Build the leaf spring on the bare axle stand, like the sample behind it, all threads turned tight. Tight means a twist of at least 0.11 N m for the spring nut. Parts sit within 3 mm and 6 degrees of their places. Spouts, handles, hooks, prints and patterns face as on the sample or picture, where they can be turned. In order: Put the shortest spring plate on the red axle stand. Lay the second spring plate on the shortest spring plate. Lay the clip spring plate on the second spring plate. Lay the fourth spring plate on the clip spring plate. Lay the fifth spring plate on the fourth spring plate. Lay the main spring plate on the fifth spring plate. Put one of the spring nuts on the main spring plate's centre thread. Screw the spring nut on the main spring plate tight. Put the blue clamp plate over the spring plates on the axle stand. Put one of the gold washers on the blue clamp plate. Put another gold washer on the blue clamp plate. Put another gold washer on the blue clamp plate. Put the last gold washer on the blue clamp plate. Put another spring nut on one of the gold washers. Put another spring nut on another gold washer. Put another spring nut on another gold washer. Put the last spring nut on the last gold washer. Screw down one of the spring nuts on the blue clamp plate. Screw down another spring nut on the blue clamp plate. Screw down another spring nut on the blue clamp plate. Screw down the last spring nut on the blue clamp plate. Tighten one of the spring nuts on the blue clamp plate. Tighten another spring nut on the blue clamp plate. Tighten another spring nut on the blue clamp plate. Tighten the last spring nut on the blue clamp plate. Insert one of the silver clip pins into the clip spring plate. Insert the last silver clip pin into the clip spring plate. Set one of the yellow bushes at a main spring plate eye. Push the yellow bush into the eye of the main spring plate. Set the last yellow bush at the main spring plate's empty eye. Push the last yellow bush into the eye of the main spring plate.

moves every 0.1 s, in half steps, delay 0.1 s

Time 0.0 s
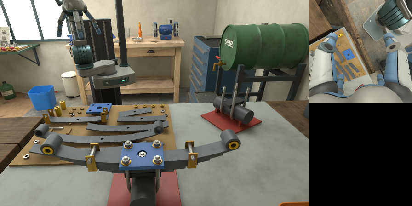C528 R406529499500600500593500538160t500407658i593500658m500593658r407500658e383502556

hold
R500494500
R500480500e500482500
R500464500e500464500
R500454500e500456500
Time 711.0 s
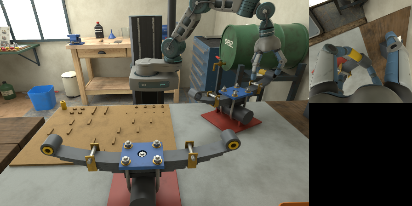C528 R632571466522597487542479412068t500456656i598500656m500542657r403500656e557499512

R503500491493500497500t500525492m500462482
R503500491492500495500t500528491m500459481
R504500488492500495500m500460481
Rm500462482
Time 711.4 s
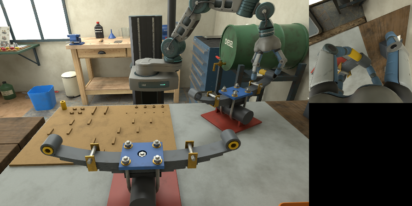C528 R632571465523596485542477412065t500456656i598500656m500540656r403500656e556499513

Rm500465483
Rt500529491m500465483
hold
Rt500529490
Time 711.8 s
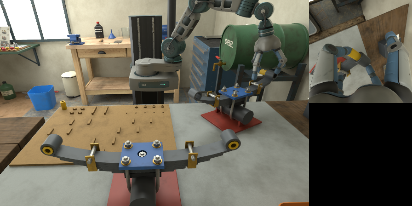C528 R632571465524596484541475412061t500456656i598500656m500537655r403500656e556499513

hold
Rt500532489m500462480
Rt500533487m500459477
R503504491497500499500t500534487
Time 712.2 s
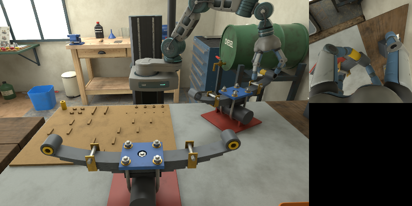C528 R632571465524596483541474412060t500457656i598500656m500536655r403500656e556499514

R503504491494500499500m500458476
R505508490t500534485m500464479
R505506490497498499500m500464480
Rm500465480
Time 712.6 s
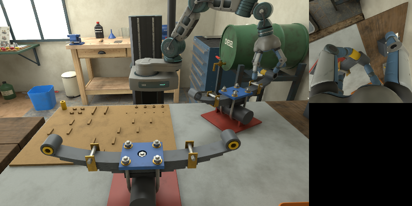C528 R632571464525595481540472413051t500459656i598500656m500529653r403500656e556499515

hold
R503506491500498500500
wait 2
Rt500534485m500464479
Rt500535485m500463478
R505506490t500536484m500462477
R505508490497498499500
hold
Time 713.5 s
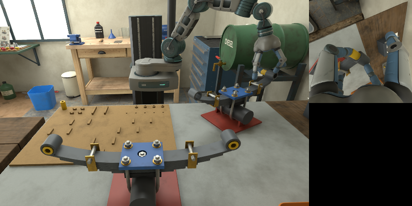C528 R632570464525595480540471413050t500459656i598500656m500528653r403500656e556498515

Rm500464477
Rm500464477
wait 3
R503506491498498501500
R504506488496498498500
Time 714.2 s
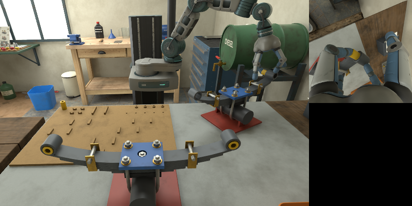C528 R633571464526594479539470413048t500460656i598500656m500527653r403500656e556498515

R506506487493498497500
R506506487493498497500m500465478
Rt500533485
hold
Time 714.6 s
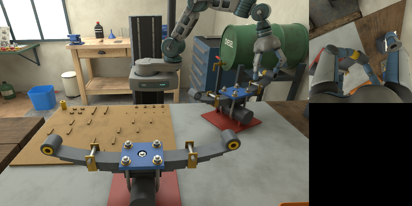C528 R633571463527593476539467414043t500462655i598500656m500524652r403500656e555498516

hold
R503506491
hold
R503506491496498500500
R505506490493498497500
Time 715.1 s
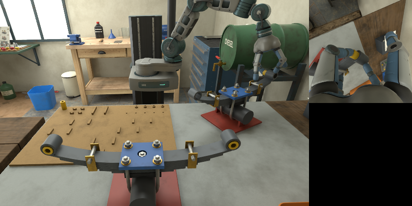C528 R633571463528593476538466414042t500463655i598500656m500524652r403500656e555498516

R504506488491500497500
R506506487491500497500
hold
Rt500530486m500469479
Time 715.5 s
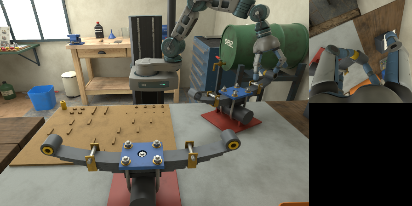C528 R633571463529592473537463415039t500464655i598500656m500523652r403500656e555497518

hold
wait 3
R506506487490500495500
R507506486487500494500
R506506487490500495500
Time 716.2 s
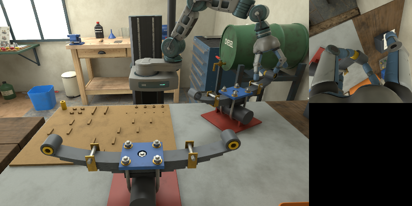C528 R633571463530591471537461415037t500465654i598500656m500522652r403500656e555497518

Rt500528487
hold
hold
hold
R506504487491500497500
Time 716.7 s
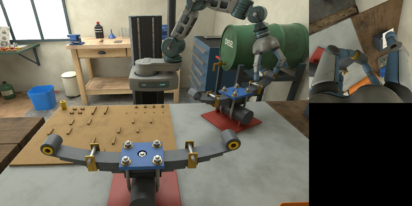C528 R633571462531590469536459416036t500466654i598500656m500521652r403500656e554497519

R506504487487500494500
R506504487
hold
R506504484
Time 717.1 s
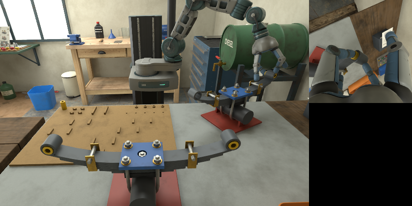C528 R634571462532589466535456418035t500467654i598500656m500521652r403500656e554496521

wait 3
R506504487t500525489i501500499m500472482r499500499
R505502490t500515495i510500495m500486492r489500494
R503502493t500499502i518500489m500509503r482500489
R501502494t500491504i519500488m500520506r481500488
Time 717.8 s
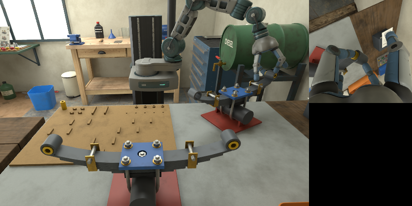C528 R634571462532588466535456418035t500467654i599500655m500521652r401500655e553496521

R501502497t500490504i514500490m500524506r486500490
R499504498t500489503i511500492r490500492
Rt500491502i507500494m500508501r493500495
Ri506500495m500501500
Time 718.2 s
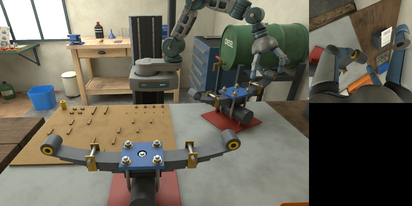C528 R633571462532588464535454418064t500458657i618500643m500541658r382500643e553496522

R501498502t500501500r497500497
Rt500503500r498500498
Rt500503499m500499500
hold
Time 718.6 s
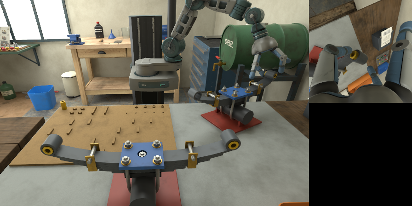C528 R634571462533587464535453419066t500457658i624500638m500543658r376500638e553496522

hold
R500492500508500505500
R499482498517498508500
R501474497525496513500
R502470496529494515500
